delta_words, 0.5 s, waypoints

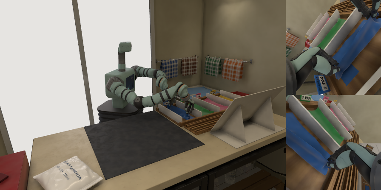R 292 538 1234, -9 99 -4, 90 10 43, 0, tips 12 29 105, 18 39 104, 3 36 104. L 196 539 1390, -11 99 -4, -94 -12 -31, 0, tips 13 -28 104, 18 -38 104, 3 -36 105. Base. Camera 589, -2 31 95, 100 5 0

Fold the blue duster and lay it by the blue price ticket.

R left 11 down 11 near 5 tipnear 1 tipleft 2 open 1t503521492i498488494m501495497 L left 8 down 11 near 3 tipleft 1 open 1t501481493i497512494m502505497 B500500500
